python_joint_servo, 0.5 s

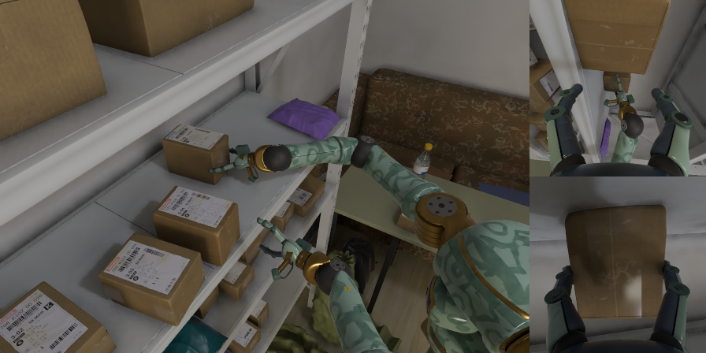R joints 77 84 -66 98 31 -59 -27, 455 -507 55, 74 -57 -34, 61 79 0, 83, tips 0 -50 96, 0 46 97. L joints 101 4 -100 101 1 -43 -76, 407 -225 63, 61 -79 -5, 4 -3 100, 70, tips 0 40 96, 0 -41 97. Torso joints 558. Camera 513 251 640, -17 -74 -65, -97 23 0
right.servo_j([1.344, 1.471, -1.146, 1.708, 0.545, -1.024, -0.464])
right.gripper.move(0.083)
right.move_thumb(0.000, -0.050, 0.096)
right.move_index(0.000, 0.046, 0.097)
left.servo_j([1.764, 0.078, -1.741, 1.770, 0.013, -0.756, -1.333])
left.gripper.move(0.070)
left.move_thumb(0.000, 0.040, 0.096)
left.move_index(0.000, -0.041, 0.097)
torso.move(0.558)

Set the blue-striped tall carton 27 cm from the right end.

right.servo_j([1.316, 1.542, -1.130, 2.050, 0.513, -1.193, -0.320])
right.gripper.move(0.070)
right.move_thumb(0.000, 0.003, 0.090)
right.move_index(0.000, -0.023, 0.073)
